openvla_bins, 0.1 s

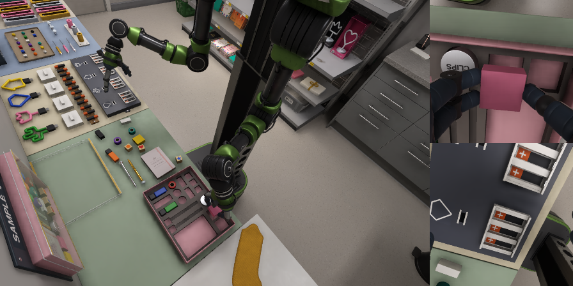R -462 -295 1080, -16 57 80, 44 -68 58, 126, tips 0 -75 146, 12 74 147, -12 74 147. L 3 242 843, -21 52 83, 60 74 -31, 36, tips 0 27 145, 12 -25 147, -12 -26 146. Base. Camera 1730, 16 -57 -80

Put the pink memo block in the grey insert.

128 128 128 128 128 128 255 128 128 128 128 128 128 128 128 128 128 128 128 128 128 128 43 128 128 128 128 128 128 128 128 128 128 128 128
